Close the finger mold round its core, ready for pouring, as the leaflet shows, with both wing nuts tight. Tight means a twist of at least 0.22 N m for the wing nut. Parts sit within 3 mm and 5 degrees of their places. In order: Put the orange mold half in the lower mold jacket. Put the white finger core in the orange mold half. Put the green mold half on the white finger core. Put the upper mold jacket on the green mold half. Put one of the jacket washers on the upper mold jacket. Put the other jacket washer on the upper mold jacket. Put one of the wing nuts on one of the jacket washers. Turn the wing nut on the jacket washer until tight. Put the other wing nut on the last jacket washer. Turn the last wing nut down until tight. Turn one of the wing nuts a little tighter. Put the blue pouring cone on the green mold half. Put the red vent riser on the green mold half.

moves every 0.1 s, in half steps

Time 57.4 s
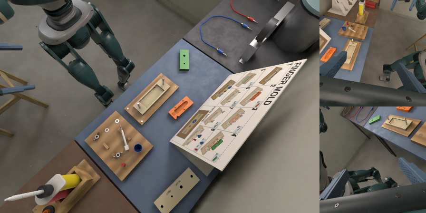C571 R399604317567559546525540412110e313620320 L492588377449556435423503564110e502604468

hold
B504500502
B515499507
B529497514
B542496520
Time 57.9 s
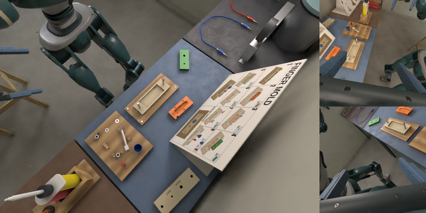C571 R408604312566559547528540412110e320620314 L499587374451556434421503562110e506604466

B552496525
B558496528
B560496529
B557496528
B551496525
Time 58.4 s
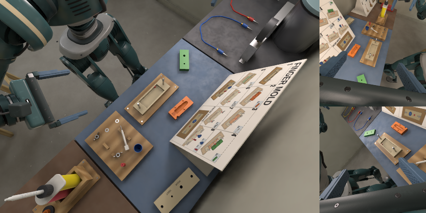C571 R444604294560559554537540416110e354620289 L527588366458556429415503553110e524604459

B541496520
B529497514
B514499507
hold
hold
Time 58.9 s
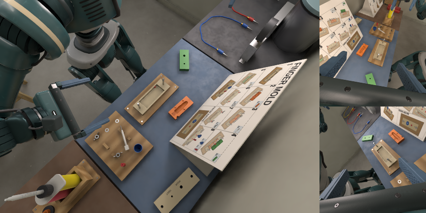C571 R456604290558559556540540417110e370620278 L537588365460556428413503550110e532604456

hold
hold
hold
hold
R501500498500500500460 L499500498500498500460
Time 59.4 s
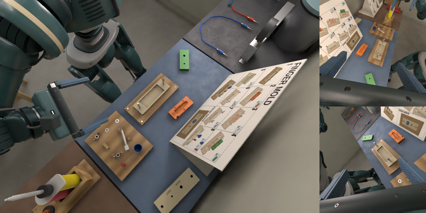C571 R456604290558559556539540417110e370620279 L536588365460556427413503550110e532604456

R511500484500500500460 L498500485502488499460
R519504468500500500460 L496500470505476497460
R527522456500500500460 L495504453509462496462
R532540447500504500460 L492512440511452497500
R531552449495516505460 L491518435511444497500
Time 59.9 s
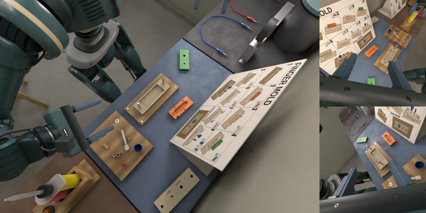C571 R462610279559559555537540416065e372618275 L535590353486563423402503520065e533602454

R526556453488530513460 L491524435511440499500
R519554462484542518460 L491530437512440501500
R516550467483550522468 L490534439512440501500
R511550470485554525500 L490538441512438501500
R508550471488554526500 L489542445512438503500
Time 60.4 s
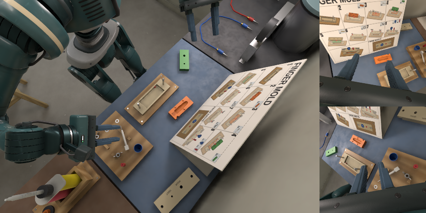C571 R467624270562576519492530405020e368616276 L533599336527571435407502464059e539598436

R505550474490552526500 L490546449511438505500
R505550476492552527500 L491550452510438507500e494492390
R502550480496552528500 L488552453510438509500e493470400
R499550481498552529500 L487554457509440511500e491450408
R498550485501552527500 L488558461507440510500e485452415
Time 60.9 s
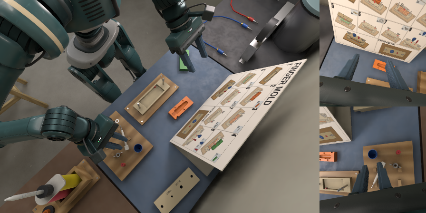C571 R468638264541590489442517420020e371607268 L530613323550580466441502419059e538592407

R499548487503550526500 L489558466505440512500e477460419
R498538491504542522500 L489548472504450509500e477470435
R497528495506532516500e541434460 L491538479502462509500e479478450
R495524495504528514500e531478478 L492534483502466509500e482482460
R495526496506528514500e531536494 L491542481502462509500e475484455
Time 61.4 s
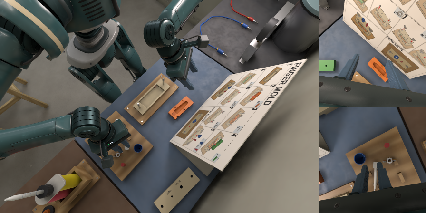C571 R467647262519596481416506446020e382592256 L528626317552585491480501402059e532584390

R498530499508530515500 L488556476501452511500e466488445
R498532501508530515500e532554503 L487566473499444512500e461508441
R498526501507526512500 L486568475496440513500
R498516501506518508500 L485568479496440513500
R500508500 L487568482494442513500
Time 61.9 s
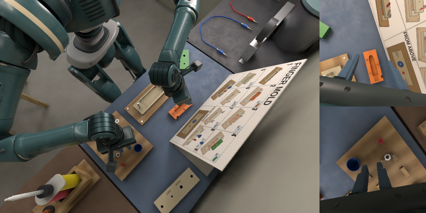C571 R466654262505599485406500467020e389604257 L524644310540591515534501406059e521589375

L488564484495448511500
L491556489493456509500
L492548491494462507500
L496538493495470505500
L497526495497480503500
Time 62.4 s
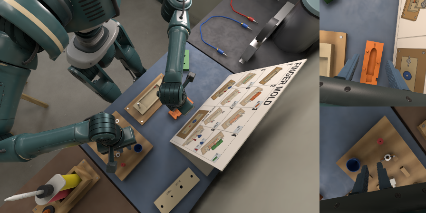C571 R466654262505599485406500466020e389605257 L522657307526594523566500425059e512597369

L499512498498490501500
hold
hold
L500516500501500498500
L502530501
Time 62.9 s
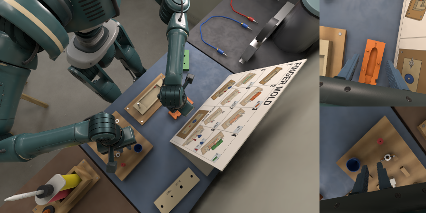C571 R466654262506599485406500466020e389605257 L522660307525594523568500427059e510598368

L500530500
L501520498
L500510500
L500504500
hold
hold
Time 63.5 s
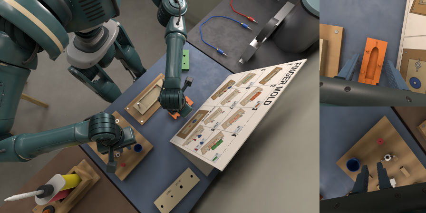C571 R466654262506599485406500466020e389605257 L522664307525594523568500427059e508600368

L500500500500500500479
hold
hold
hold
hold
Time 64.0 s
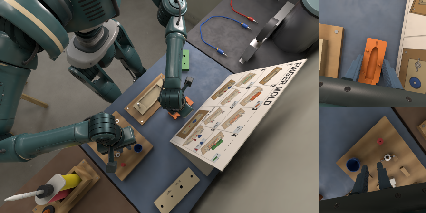C571 R466654262506599485406500466020e389605257 L522664307525594523568500427042e508600368

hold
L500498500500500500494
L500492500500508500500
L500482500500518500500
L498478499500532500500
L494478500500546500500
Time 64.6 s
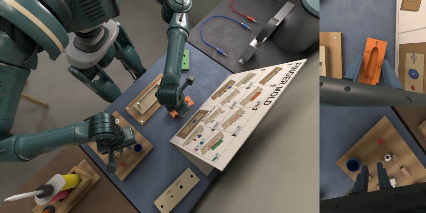C571 R466654262506599485406500466020e389605257 L522661307529594518554500416042e512599370

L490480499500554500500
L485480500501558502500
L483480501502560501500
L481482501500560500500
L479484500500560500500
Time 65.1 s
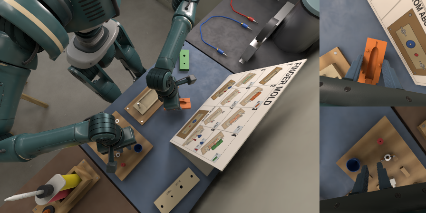C571 R466654262506599485406500466020e389605257 L517655307535594500500500400042e520595377

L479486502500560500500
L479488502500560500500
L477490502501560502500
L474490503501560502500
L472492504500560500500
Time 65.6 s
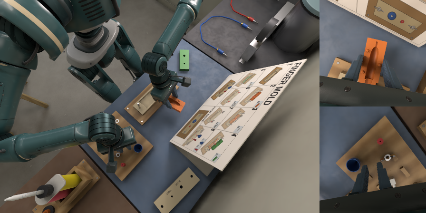C571 R466654262506599485406500466020e389605257 L511652308529594481445500416042e527592384

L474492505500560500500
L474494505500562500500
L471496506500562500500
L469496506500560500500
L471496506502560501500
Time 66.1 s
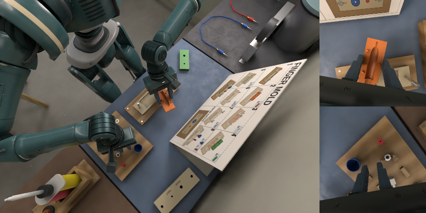C571 R466654262506599485406500466020e389605257 L503651309514594468408500460042e532590390

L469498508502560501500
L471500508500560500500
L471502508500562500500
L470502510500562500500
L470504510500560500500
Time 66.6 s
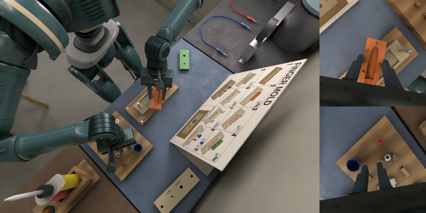C571 R466654262506599485406500466020e389605257 L494651311495594466401501517042e534589394

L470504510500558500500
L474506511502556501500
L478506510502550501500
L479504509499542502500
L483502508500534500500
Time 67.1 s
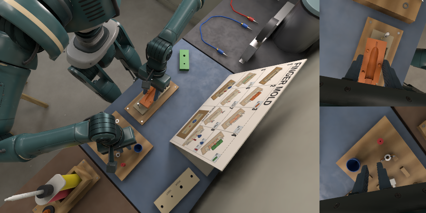C571 R466654262506599485406500466020e389605257 L488653314479594473420500560042e534590394

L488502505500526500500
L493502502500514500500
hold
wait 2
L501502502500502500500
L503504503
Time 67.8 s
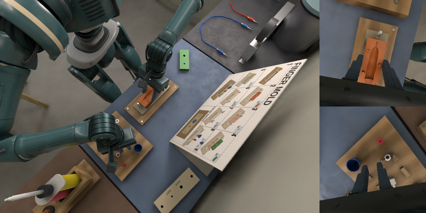C571 R466654262506599485406500466020e389605257 L487653315477594475426500567042e533590394

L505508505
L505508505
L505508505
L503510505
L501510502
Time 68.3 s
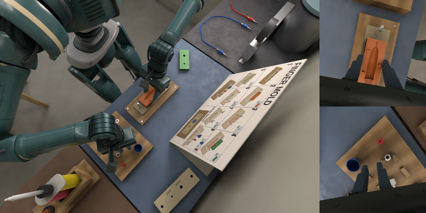C571 R466654262506599485406500466020e389605257 L488656316477594475426500567042e534591395

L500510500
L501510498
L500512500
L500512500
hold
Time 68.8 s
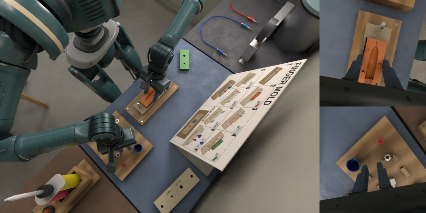C571 R466654262506599485406500466020e389605257 L488659316477594475426500567042e534593396

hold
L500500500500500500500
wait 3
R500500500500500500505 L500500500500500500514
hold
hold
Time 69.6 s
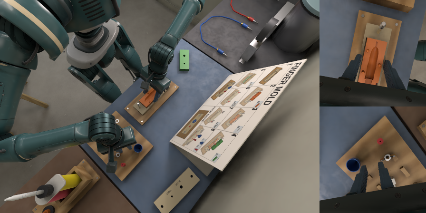C571 R466654262506599485406500466025e389605257 L488659316477594474426500567054e534593396

hold
hold
R500496500498500499500 L500490500
R500492500496498499500 L501474502
R502488499494496498500 L513458514498498499500
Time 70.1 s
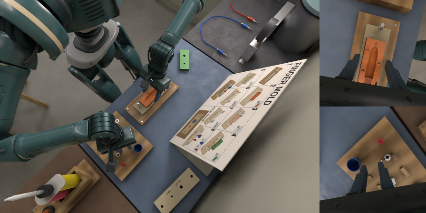C571 R466653262506599484406500466025e389604257 L488656316477594474426500567056e534592396

R504484499492494498500 L527448529498494501500
R506480500492494498500 L541446545496492505500
R507478498490494497500 L552450557495492505500
R509478498491494495500 L559458565495492505500
R508480500491492495500 L562464568496492505500
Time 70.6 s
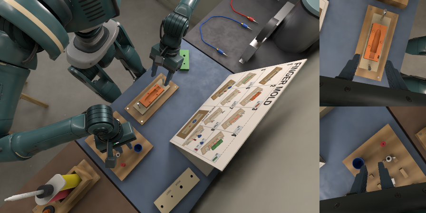C571 R468648261510597477408500460025e390603256 L499642329476592468422501562056e541585415

R509482498491494495500 L563470570496492505500
R509484498492496498500 L563474570495492503500
R510488501494496498500 L565478571495492503500
R508492500494496498500 L565482571496490505500
R506496500 L563486570496492505500e482490593
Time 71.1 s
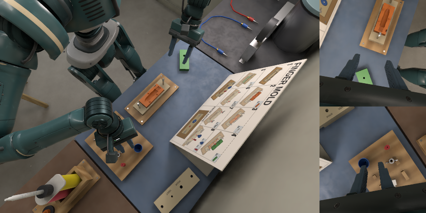C571 R471644261514595471410500456025e392603256 L517635349475589462416500555056e541583444

R502498501498498499500 L560488565495492503500
L554490559497492503500
L545494552497494503500
L538498542498496501500
L530500532498496501500
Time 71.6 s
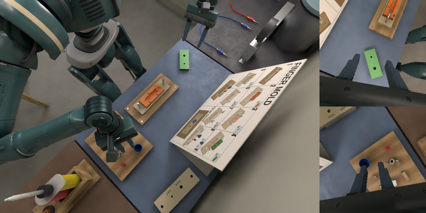C571 R471644261515594470411500455025e392603256 L531633364475587457413500550056e534582462

L519502520
L508502509
hold
hold
B498500499
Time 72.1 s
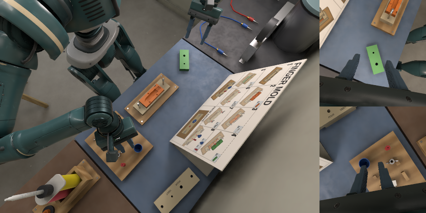C571 R471644261514594470411500455025e392603256 L533633367475586456413500549056e533583464

B489502496
R500500500 B475505491
B462508487
R497496503501500498500 B458509485
B465507487
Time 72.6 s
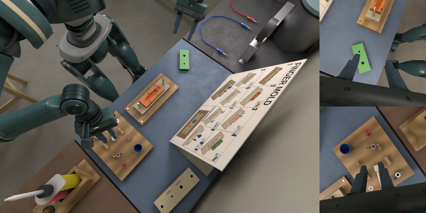C571 R452643270514594470409500459025e376603266 L519633373474587457415500553056e524583470

B479504492
hold
hold
hold
hold
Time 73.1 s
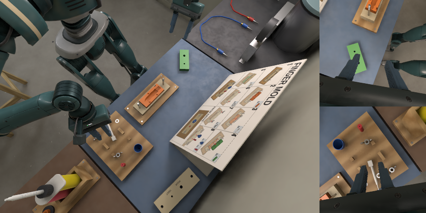C571 R449644271513594470408500460025e370603270 L517633374473587458415500553056e521583471

hold
hold
hold
R504516499494496498500
R511534497491494495500
R513542498489492495500
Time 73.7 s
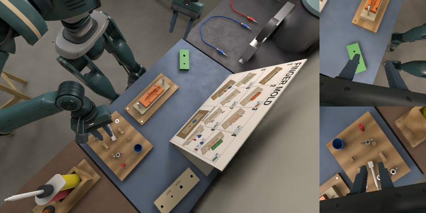C571 R450647271516593467409500458025e370605271 L516633374473587458415500553056e521583471

R513542498487492494500
R511542499491494495500
R507540498495496496500
R502532499496498499500
R502522501498498499500
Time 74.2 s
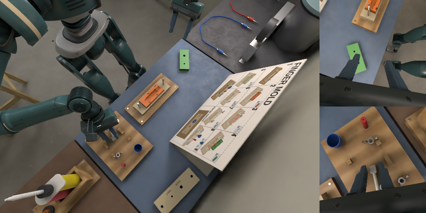C571 R453658271521590461412500453025e369609273 L516633374473587458415500553056e521583471

R500510500
hold
R500500500
hold
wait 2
R500500500500500500482 L500500500500500500503
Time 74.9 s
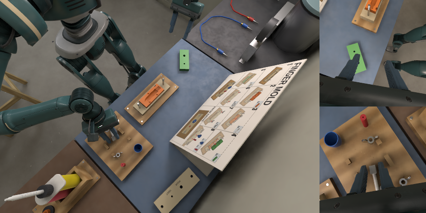C571 R453659271521590461412500453025e369610273 L516633374473587458415500553056e521583471

hold
hold
hold
hold
hold
R501490502 L507502496500496500500
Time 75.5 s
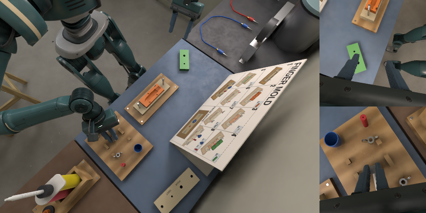C571 R453659271521590461412500453013e369610273 L517633374474587457415500553059e521583471

R505472505 L517508490500488500500
R514456516 L525524486502478499500
R530446534 L530546484502470499500
R546448551500496500500e575540499 L529562485502466499500
R557456562500492500500e593522489 L526570489504464499500
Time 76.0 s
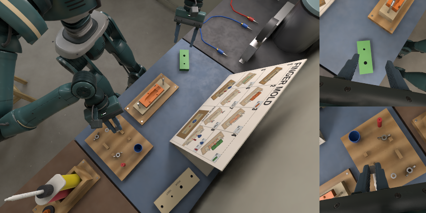C571 R461647280522590461413500451013e379615273 L524644370485588454405500530059e522585469

R555466562500478500500e580492481 L519568491504464499500
R549478554502456501500e545476480 L512560495502468499500
R544486550502442501500e522482488 L507548498502474499500
R542490549501438498500 L505538497502478499500
R542494549501438498500 L505526497501486498500
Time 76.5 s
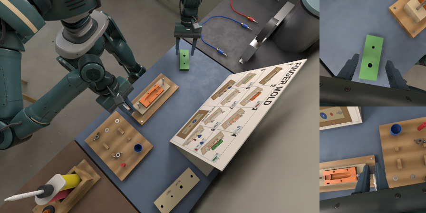C571 R473642295536590474443499418013e392612269 L527658369497589455400500505059e522591466

R542496549502438499500
R542496549502438501500 L501502502500498500500
R542498549500438500500
R540502551501438498500 L500500500
R538506550502438499500
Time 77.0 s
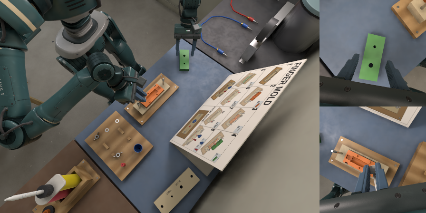C571 R484642309544590499499500400013e399613270 L527659369498589454400500503059e522591466

R538506550502440499500
R536510550501440498500
R534516547501440498500
R531520544500442500500
R526520539500448500500
